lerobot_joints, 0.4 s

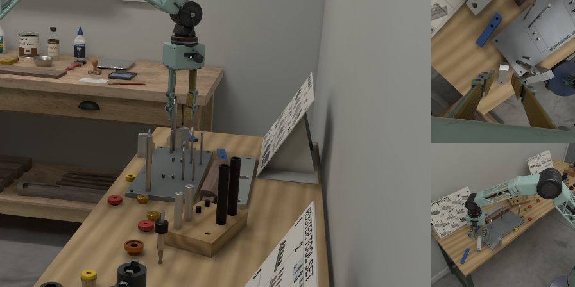R joints -36 40 80 0 60 81, 744 513 975, 0 0 -100, -72 -70 0, 54. Torso joints 13. Camera 1131 -1585 1558, -12 95 -30, 99 14 6
{"j1.pos": -35.7, "j2.pos": 39.8, "j3.pos": 80.5, "j4.pos": 0.0, "j5.pos": 59.7, "j6.pos": 81.5, "grip.pos": 31, "t1.pos": 13.1}

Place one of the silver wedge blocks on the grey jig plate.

{"j1.pos": -35.7, "j2.pos": 41.4, "j3.pos": 82.6, "j4.pos": 0.0, "j5.pos": 56.0, "j6.pos": 82.0, "grip.pos": 31, "t1.pos": 13.1}
